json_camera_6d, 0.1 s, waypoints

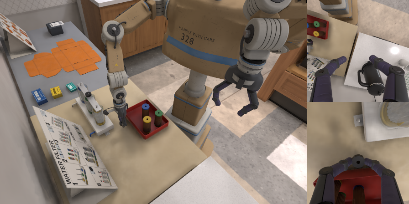R -170 113 1047, -4 69 72, -45 -66 61, 24, tips 0 -19 145, 0 21 146. L 233 15 586, -3 69 72, 83 42 -37, 54, tips 0 35 146, 0 -35 147. Base. Camera 888, 4 -69 -72
{"right": {"position": [-0.170, 0.113, 1.047], "rotation": [-0.895, 0.299, -0.331, -0.445, -0.657, 0.608], "gripper": 0.024, "thumb": [0.000, -0.019, 0.145], "index": [0.000, 0.021, 0.146]}, "left": {"position": [0.233, 0.015, 0.586], "rotation": [0.560, -0.588, 0.584, 0.828, 0.425, -0.366], "gripper": 0.054, "thumb": [0.000, 0.035, 0.146], "index": [0.000, -0.035, 0.147]}, "base": [0.000, 0.000, 0.000]}

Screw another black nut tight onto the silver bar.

{"right": {"position": [-0.169, 0.090, 1.023], "rotation": [-0.900, 0.293, -0.322, -0.435, -0.659, 0.614], "gripper": 0.009, "thumb": [0.000, -0.004, 0.139], "index": [0.000, -0.003, 0.137]}, "left": {"position": [0.233, 0.016, 0.585], "rotation": [0.560, -0.584, 0.589, 0.828, 0.425, -0.366], "gripper": 0.054, "thumb": [0.000, 0.035, 0.146], "index": [0.000, -0.036, 0.147]}, "base": [0.000, 0.000, 0.000]}
